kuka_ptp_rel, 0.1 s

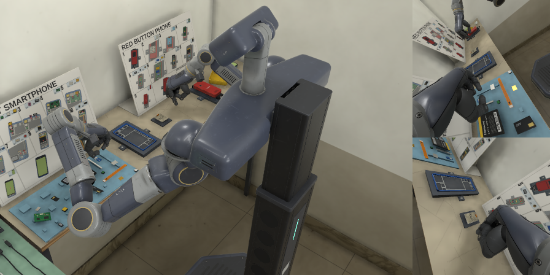R joints 57 49 -56 105 60 -89 -15, 483 -217 77, 0 0 -100, 77 63 0, 0, tips 21 45 81, 17 48 124, 6 44 74, -10 40 66, -22 39 60. L joints 52 63 -60 88 93 -93 -53, 472 186 97, 1 -4 -100, -10 99 -4, 4, tips 17 -33 106, 18 -61 107, 6 -43 75, -10 -40 66, -22 -39 60. Torso joints 536. Base. Camera -434 849 1078, 45 -62 -64, -79 -61 4

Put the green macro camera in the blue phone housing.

L: PTP_REL {A1 0.44, A2 -1.76, A3 -0.98, A4 -0.28, A5 -1.39, A6 0.78, A7 -1.47}
L: GRIP(4.5)
